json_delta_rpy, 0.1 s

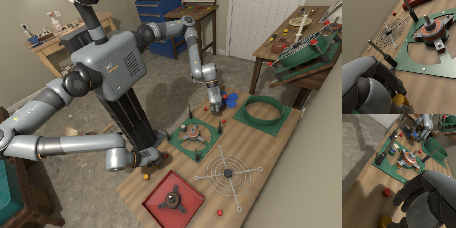R 403 -232 68, 0 0 -100, 31 95 0, 30, tips 17 24 124, 26 70 124, 6 70 124, -13 40 66. L 491 202 48, 1 1 -100, -68 73 0, 16, tips 16 -31 123, 25 -62 124, 6 -64 124, -13 -42 58. Base. Camera 773 -376 731, -51 47 -72, 80 57 -20

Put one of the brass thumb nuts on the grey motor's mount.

{"left": {"position": {"x": -0.5, "y": -0.7, "z": 0.3}, "grip": 0.01, "index": {"index_x": 0.0, "index_y": -1.3, "index_z": 0.2}, "ring": {"ring_x": -0.1, "ring_y": -0.7, "ring_z": -1.2}}}
